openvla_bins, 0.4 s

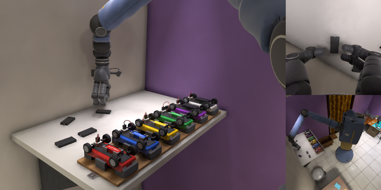R -181 35 1120, -2 95 32, -12 31 -94, 44, tips 0 -34 159, 15 32 160, -15 32 160. Base. Camera 1231, 3 -95 -31

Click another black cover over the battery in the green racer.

128 141 130 128 128 128 73 128 128 128 128 128 128 128 128 128 128 128 128
